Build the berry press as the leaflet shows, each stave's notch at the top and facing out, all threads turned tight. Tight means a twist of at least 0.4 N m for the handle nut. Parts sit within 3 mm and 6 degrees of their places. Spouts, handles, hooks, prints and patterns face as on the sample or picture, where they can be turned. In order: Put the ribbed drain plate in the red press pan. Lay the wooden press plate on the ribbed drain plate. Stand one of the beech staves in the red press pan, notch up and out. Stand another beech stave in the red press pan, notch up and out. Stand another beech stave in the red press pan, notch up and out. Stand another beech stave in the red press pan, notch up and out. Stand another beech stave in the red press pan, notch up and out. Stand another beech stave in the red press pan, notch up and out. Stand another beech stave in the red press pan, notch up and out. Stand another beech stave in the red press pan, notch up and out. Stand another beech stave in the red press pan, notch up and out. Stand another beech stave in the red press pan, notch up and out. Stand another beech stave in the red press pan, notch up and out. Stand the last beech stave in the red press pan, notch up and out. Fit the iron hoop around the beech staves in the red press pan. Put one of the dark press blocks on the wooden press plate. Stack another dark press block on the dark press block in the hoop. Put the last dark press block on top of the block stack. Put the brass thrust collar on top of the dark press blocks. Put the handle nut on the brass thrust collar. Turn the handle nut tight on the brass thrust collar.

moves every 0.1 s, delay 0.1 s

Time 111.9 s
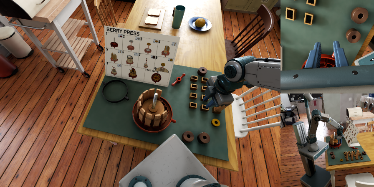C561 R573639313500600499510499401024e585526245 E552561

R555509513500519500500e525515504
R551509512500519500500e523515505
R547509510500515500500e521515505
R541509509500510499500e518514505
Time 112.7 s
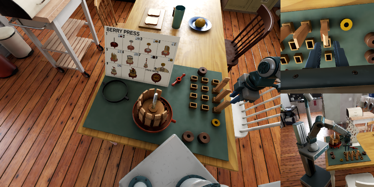C561 R606646321500600500477499403024e601538249 E552561

hold
hold
R499507501499499499500
R499515501499499498500
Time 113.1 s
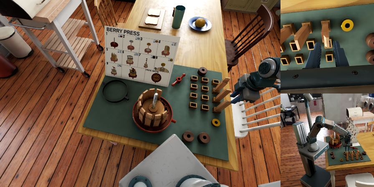C561 R607647321500600500477500403024e602538249 E552561

R499521501499499498500
R500522500
R499519500
R500514500
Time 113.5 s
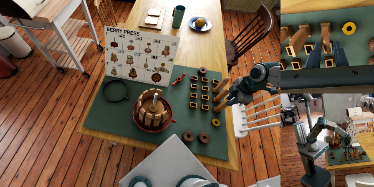C561 R606655322502600499478499402024e603541253 E552561

R500507500
hold
hold
R500500500500500500476
hold
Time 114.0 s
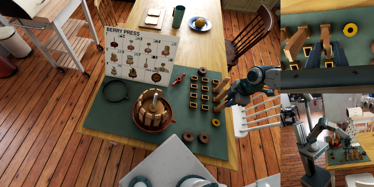C561 R606658322502600499478499402024e604542255 E552561

hold
hold
R500498500
R500489500
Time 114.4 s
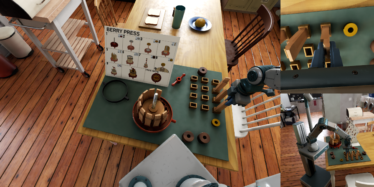C561 R606658322502600499478500402010e604542255 E552561

R500478500
R500471499
R497470500
R486476501500501500500
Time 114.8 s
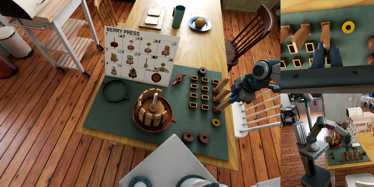C561 R606649322502600499478499402010e602539252 E552561

R473483501500503500500
R461488502500507500500
R455490502500512500500
R450491502500515501500
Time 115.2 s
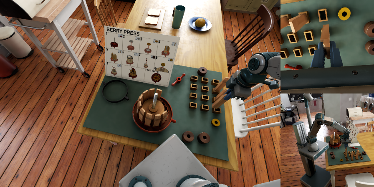C561 R594642322502600499471500404010e594533251 E552561

R447491502500516501500
R446492503501515500500e474489506
R445493502500514500500
R445493502500513500500
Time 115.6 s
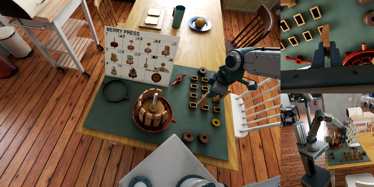C561 R573639323502600500451501413010e583528253 E552561

R445492502500513501500
R445493502500514501500
R446494502500515501500
R448494502500516500500
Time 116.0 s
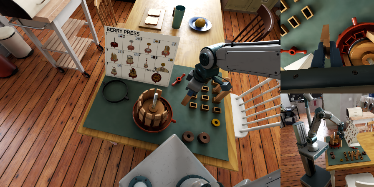C561 R551636324502600500435501424010e572525257 E552561

R451495502500517500500
R455496502500512500500
R460498502
R473503501500502500500
